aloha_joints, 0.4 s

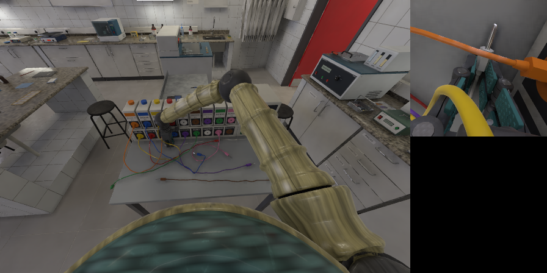R joints 99 -6 47 75 -67 -52 -21, 764 201 21, 2 -1 -100, 100 0 2, 16. Torso joints 729. Camera 129 -6 776, 67 -5 -74, -7 -100 0
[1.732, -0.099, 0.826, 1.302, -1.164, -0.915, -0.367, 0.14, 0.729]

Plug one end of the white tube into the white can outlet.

[1.802, -0.014, 0.826, 1.424, -1.180, -0.909, -0.352, 0.00, 0.730]
